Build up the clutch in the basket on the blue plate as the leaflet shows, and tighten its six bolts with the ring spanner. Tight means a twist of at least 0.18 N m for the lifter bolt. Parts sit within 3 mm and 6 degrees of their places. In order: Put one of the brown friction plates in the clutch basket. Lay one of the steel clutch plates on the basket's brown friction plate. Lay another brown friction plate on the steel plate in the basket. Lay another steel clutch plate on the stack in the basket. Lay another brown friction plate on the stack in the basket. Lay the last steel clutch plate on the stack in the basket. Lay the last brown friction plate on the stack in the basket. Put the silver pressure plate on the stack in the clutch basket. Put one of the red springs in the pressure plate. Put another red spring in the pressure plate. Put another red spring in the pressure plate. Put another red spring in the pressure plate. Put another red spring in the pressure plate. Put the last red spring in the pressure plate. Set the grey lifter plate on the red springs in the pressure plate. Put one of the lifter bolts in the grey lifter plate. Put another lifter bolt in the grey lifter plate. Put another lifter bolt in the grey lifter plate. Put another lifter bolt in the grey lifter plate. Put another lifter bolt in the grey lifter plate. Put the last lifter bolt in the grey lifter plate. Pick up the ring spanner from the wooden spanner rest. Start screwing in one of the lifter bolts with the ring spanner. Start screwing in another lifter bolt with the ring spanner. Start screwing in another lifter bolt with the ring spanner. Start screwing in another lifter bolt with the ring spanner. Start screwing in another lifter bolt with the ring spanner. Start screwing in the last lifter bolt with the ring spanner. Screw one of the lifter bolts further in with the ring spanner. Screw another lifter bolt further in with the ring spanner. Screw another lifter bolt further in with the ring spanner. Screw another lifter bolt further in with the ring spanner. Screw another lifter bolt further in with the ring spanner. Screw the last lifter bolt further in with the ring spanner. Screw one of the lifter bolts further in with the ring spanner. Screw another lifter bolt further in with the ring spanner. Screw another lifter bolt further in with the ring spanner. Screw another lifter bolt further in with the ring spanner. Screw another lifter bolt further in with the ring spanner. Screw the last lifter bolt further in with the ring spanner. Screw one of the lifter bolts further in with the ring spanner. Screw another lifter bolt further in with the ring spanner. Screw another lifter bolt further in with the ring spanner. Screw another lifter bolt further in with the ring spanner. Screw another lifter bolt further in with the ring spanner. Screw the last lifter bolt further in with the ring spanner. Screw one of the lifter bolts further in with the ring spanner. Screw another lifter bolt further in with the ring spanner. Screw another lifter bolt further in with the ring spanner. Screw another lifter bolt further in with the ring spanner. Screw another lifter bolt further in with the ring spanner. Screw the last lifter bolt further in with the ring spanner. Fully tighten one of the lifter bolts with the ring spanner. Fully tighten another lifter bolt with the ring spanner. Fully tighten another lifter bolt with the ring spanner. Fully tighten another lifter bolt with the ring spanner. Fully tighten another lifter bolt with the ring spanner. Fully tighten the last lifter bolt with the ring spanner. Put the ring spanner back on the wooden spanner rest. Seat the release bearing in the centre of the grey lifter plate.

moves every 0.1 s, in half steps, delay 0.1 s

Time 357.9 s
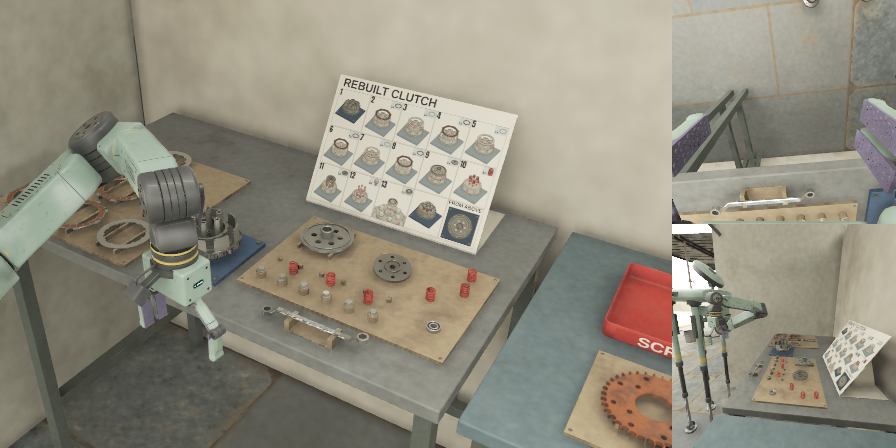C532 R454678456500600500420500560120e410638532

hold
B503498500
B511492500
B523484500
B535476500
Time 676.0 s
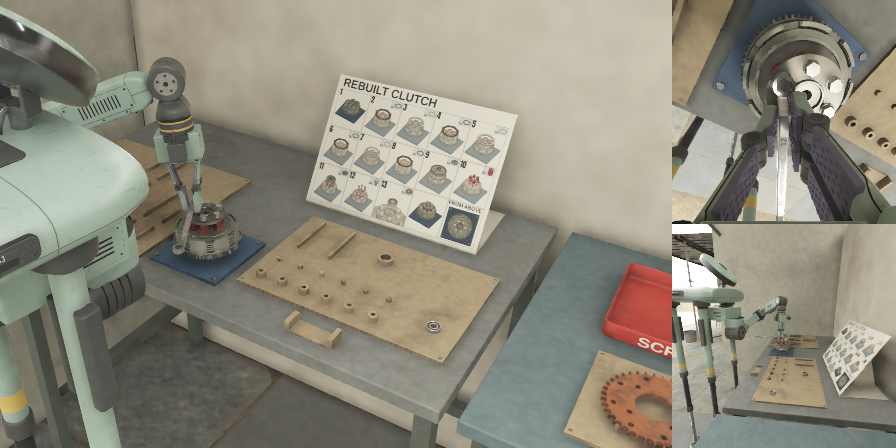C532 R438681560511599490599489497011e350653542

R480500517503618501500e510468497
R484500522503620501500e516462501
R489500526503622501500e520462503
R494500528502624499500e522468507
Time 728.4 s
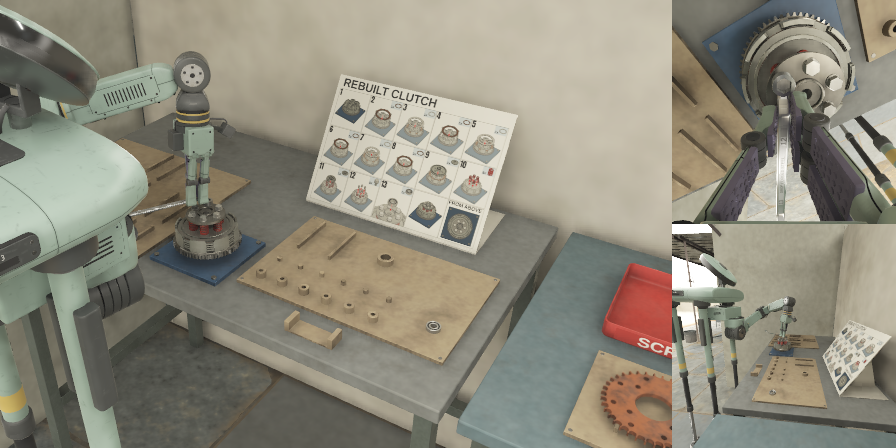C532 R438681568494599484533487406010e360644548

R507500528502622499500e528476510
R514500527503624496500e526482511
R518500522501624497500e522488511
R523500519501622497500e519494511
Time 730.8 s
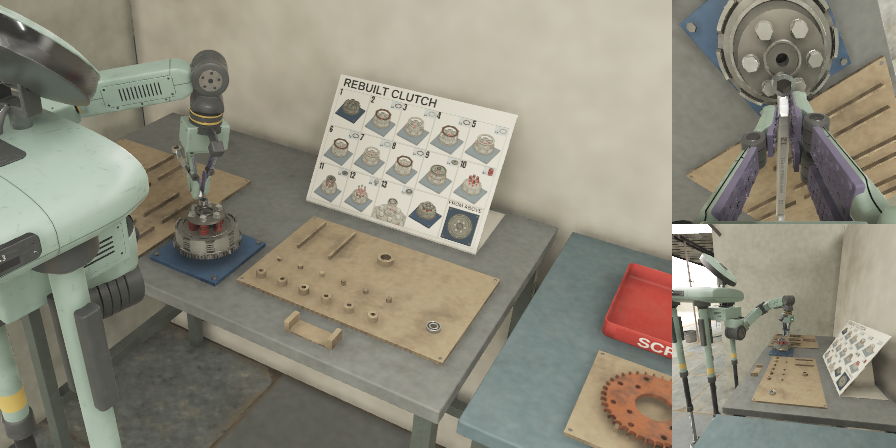C532 R439679572485599501417488445010e364636547

R478498471500380500500e479508486
R482498469500380500500e474504480
R489500465500378500500e472506476
R493500465500380500500e470504473
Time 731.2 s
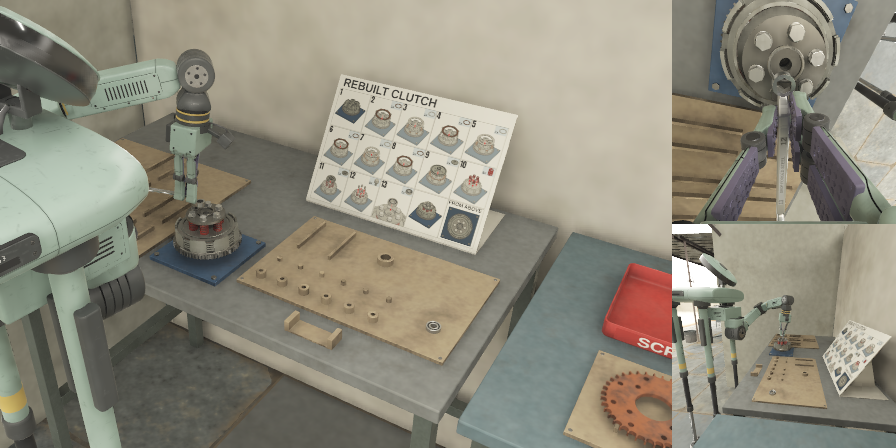C532 R435679565489599489488488402010e359638544

R498500465498380501500e471508474
R503498467498380501500e470500468
R509500469498380501500e472504472
R513500473498382501500e476500470
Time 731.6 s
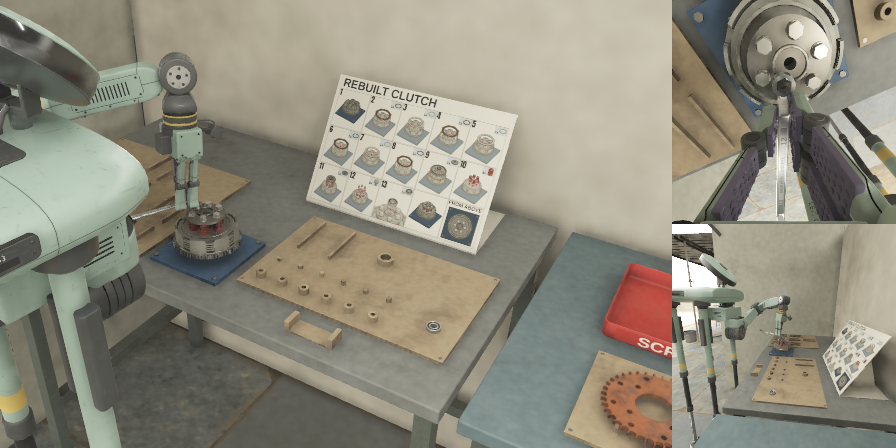C532 R435679558501599484566488426010e353639538

R516500478500382500500e477504473
R516498483498384501500e483500475
R519498488499384503500e493502490
R521500493496386509500e509496509
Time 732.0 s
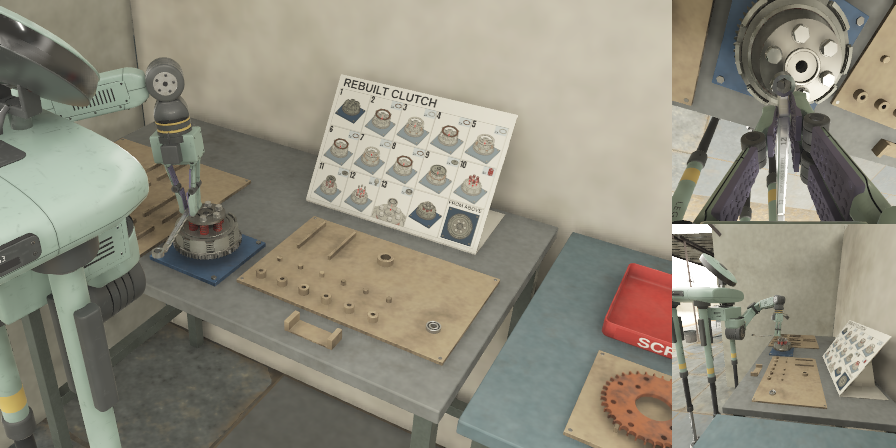C532 R438679554512599490599488499010e348639532

R524500503493386513500e523494527
R525500514489380514500e533500542
R522500520489390513500e533504542
R515502520488412511500e526506534
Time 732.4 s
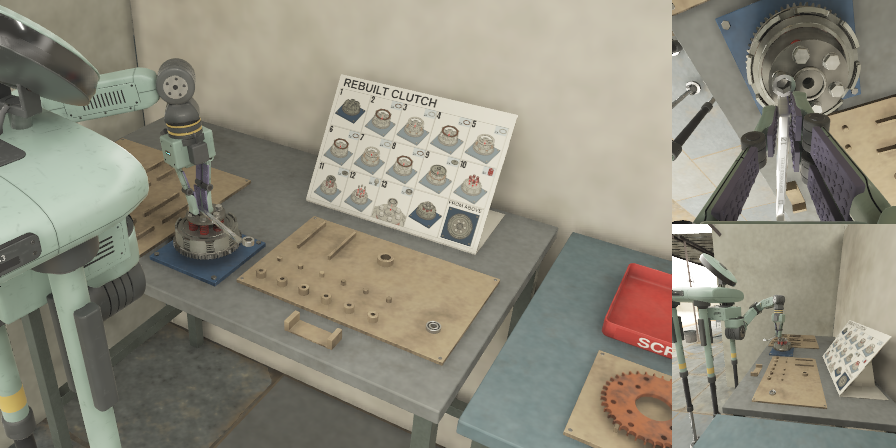C532 R443679555509599495568497573010e351638536

R507504514488442508500e518512527
R504506507493472504500e508512516
R500504500e498510505
R496502493504500498500
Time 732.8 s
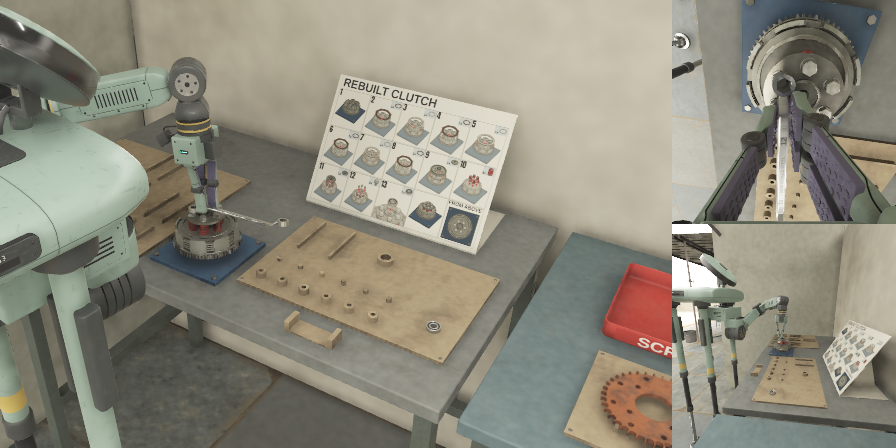C532 R445680558506599491539505592010e356640542

R495502491511500495500
R495502491523500488500
R497502490527500486500
R499500494517500489500
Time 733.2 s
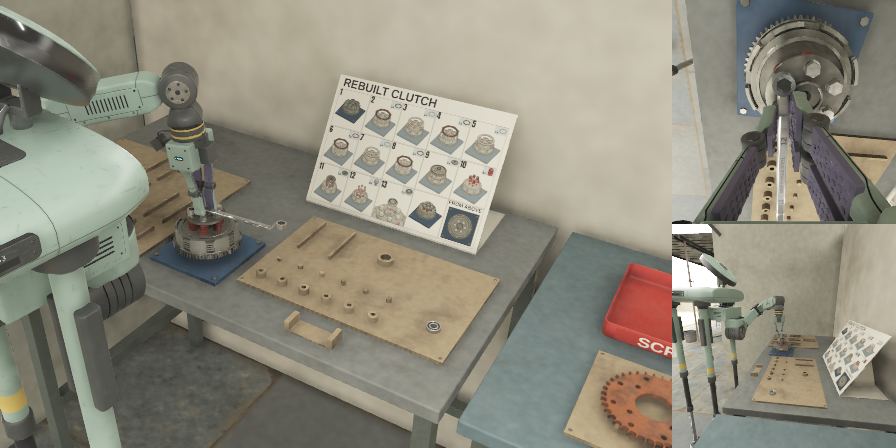C532 R444680556511599503539493592010e352641539

hold
hold
R495502494498524501500
R488502490499552498500
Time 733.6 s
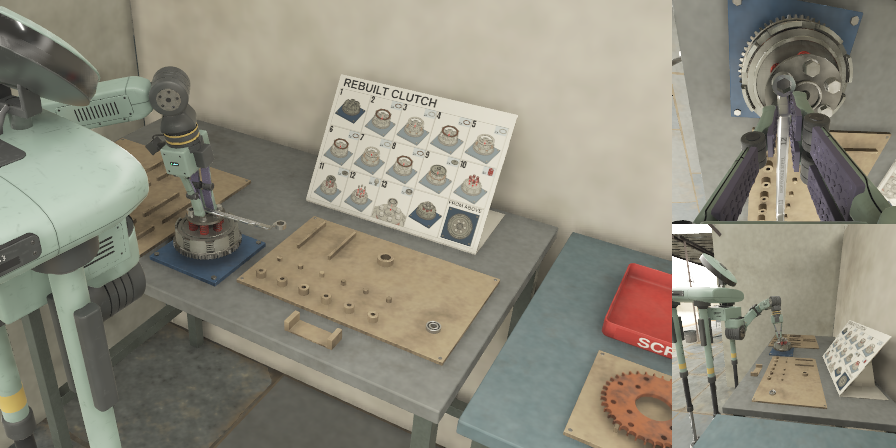C532 R444680556514599507544487589010e349643536

R482502487497586499500e497576533
R477502487498610501500
R474502493499618503500e507552528
R474502498499618503500e498496496
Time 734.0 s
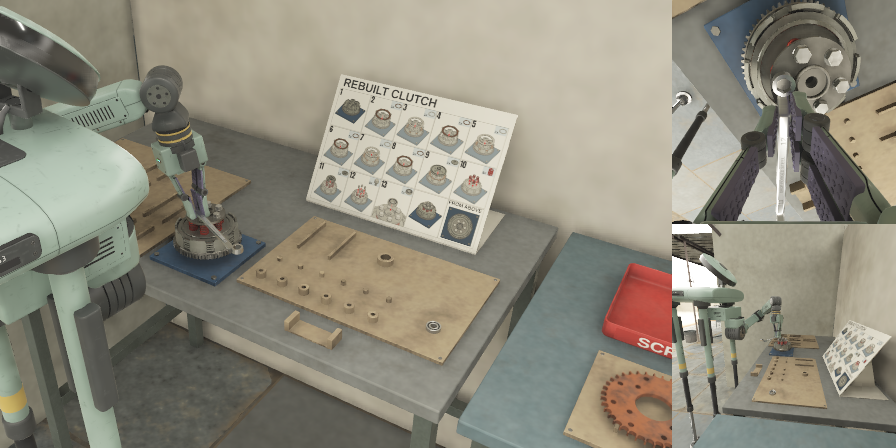C532 R440681553516599496591487539010e349658542

R473500505501616502500e499474489
R475500508503616501500e502460486
R479500515503618501500e509454491
R481500519503622501500e515450494
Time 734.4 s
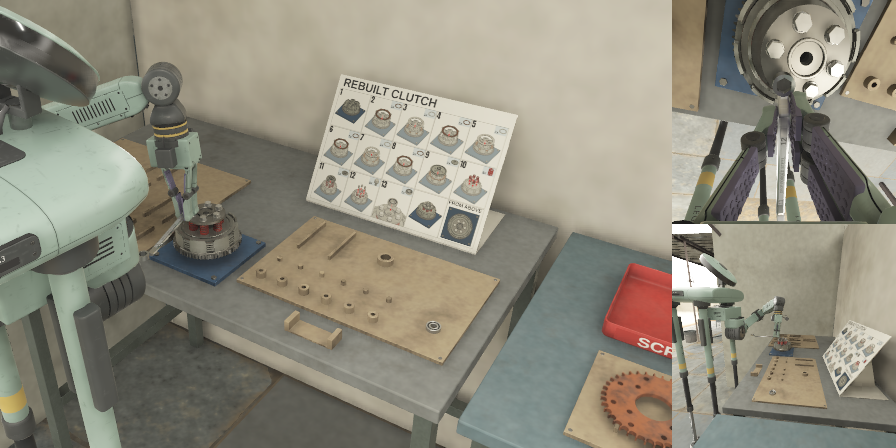C532 R436681553509599486594487469010e348654540

R486498525503624501500e521458505
R491498527502624499500e524460508
R497500529502624499500e528462510
R504500529504624498500e528466510
